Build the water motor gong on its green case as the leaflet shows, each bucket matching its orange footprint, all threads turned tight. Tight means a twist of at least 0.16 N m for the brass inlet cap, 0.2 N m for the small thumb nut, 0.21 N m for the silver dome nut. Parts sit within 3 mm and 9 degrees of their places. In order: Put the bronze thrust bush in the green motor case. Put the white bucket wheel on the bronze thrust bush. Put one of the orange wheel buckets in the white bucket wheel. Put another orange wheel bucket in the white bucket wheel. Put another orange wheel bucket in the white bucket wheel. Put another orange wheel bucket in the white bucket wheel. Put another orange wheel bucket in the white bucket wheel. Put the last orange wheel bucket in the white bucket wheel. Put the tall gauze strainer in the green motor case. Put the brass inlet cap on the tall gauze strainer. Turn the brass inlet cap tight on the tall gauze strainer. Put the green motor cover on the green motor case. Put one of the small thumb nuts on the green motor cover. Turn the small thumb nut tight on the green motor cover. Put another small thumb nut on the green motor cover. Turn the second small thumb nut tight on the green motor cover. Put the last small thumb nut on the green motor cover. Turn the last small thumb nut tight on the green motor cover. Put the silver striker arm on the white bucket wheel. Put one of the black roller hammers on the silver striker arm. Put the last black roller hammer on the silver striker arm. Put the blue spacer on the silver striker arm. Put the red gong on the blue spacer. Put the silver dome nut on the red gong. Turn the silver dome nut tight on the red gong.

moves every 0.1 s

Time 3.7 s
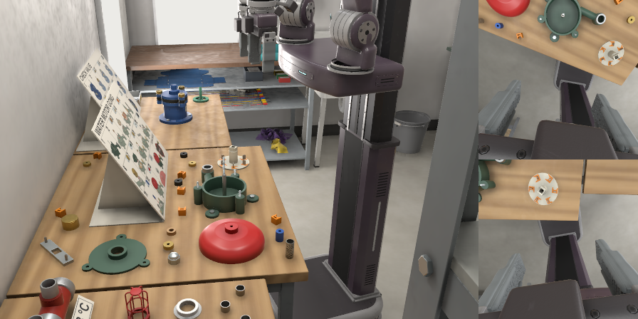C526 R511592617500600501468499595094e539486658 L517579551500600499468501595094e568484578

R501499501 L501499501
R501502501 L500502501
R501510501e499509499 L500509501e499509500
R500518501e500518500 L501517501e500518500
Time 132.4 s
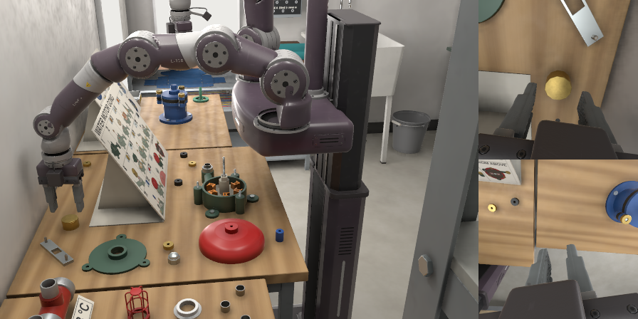C526 R455600650501600500461500592023e499500616 L395659508500600499400500498056e451561509

L502500504
L500499500
L500499499500500500500
L501499499
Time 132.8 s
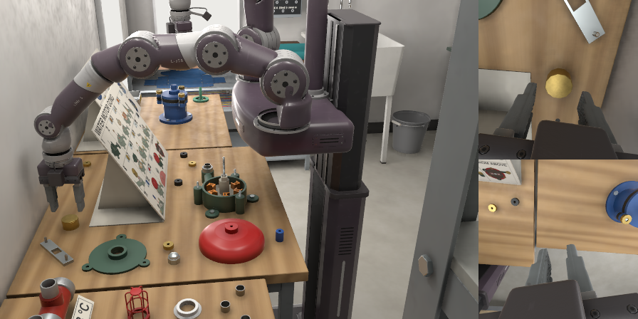C526 R455600650501600500461500592023e499500616 L394659509500600499400500498056e451562510

L501500500
L501505500
L500512499
L500518499
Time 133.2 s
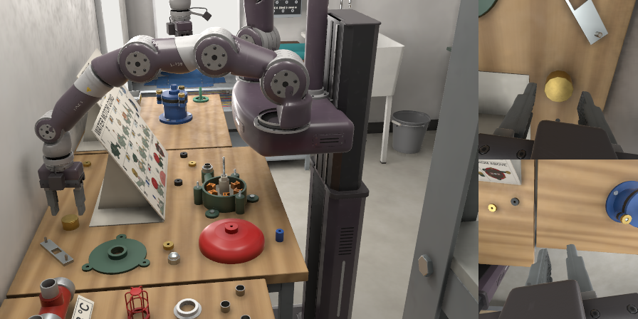C526 R455600650501600500461500592023e499500616 L394663509500600499400500498056e451564510

L500519499
L501516500
L501512500
hold
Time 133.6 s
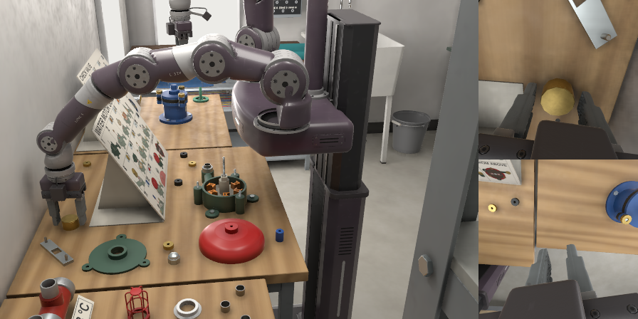C526 R455600650501600500461500592023e499500616 L394670509500600499400500498056e450571510

L501501499
hold
hold
L501499500500500500460
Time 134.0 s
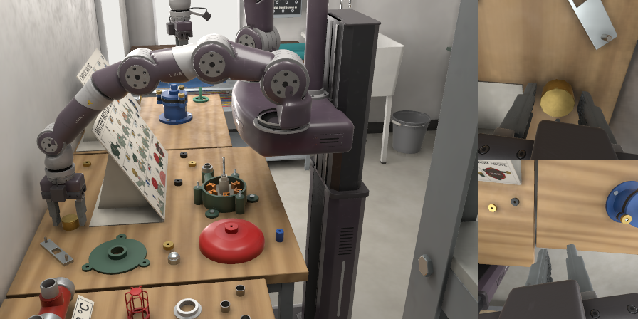C526 R455600650501600500461500592023e499500616 L394670509500600499400500498056e450571510

L501499500500500500460
L501499500500500500460
L501499499500500500490
L502497499500500500490
L503487497500500500490
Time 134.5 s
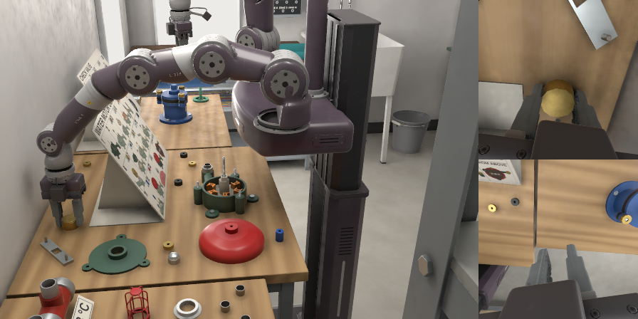C526 R455600650501600500461500592023e499500616 L394670509500600499400500498041e450571510

L505474494
L507459487
L509450481
L510444476
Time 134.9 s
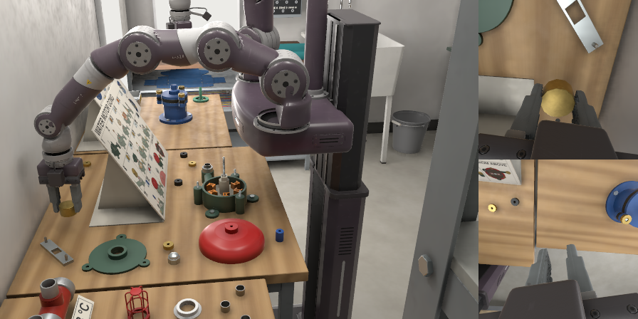C526 R455600650501600500461500592023e499500616 L397655504499600499400499498041e453556507

L511442475
L514444478
L521446481
L534454486
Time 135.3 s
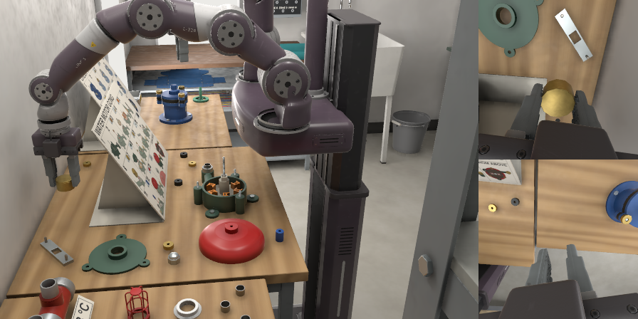C526 R455600649501600500461500592023e499500616 L403631495499600499400499498041e461537502

L548463492
L557472500
L560479508
L557484519
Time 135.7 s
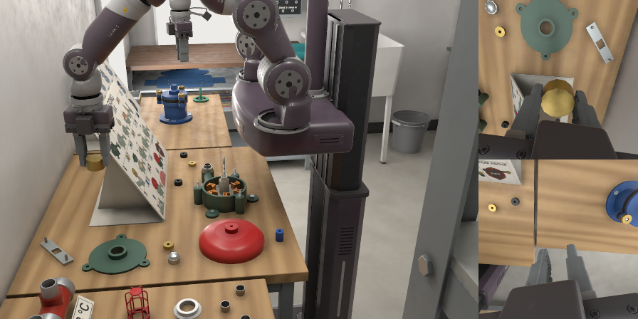C526 R455600649501600500461500592023e499500616 L425619495499600499400499498041e478518503

L553487530
L545492542500499499500
L537496549501497499500
L529501555501496499500
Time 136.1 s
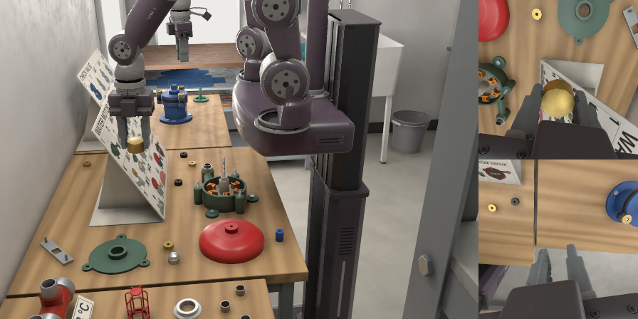C526 R455600649501600500461500592023e499501616 L444616512499600498400499496041e492509511

L522505558501495499500
L517509560501494499500
L514510560501493500500
L511512561501493500500
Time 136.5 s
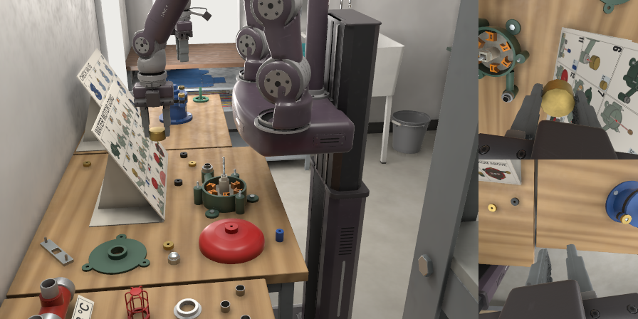C526 R455600650501600500461500592023e499500616 L451619537500600498401499488041e494510522

L509513561502494500500
L508516560502494500500
L508519559501494500500
L507523552501495500500
